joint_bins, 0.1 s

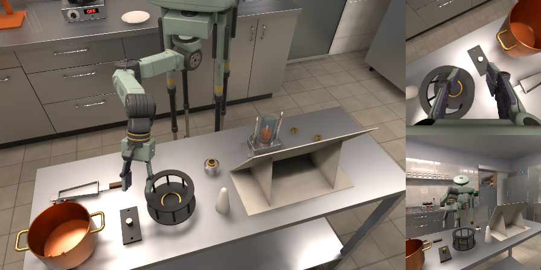R joints 29 103 -76 65 -100 85 35, 951 54 161, 46 2 -89, 3 -100 0, 55. Torso joints 617. Base. Camera 1381 363 886, -68 -17 -72, -24 97 0

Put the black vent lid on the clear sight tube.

124 125 124 120 124 125 132 118 128 128 128 128
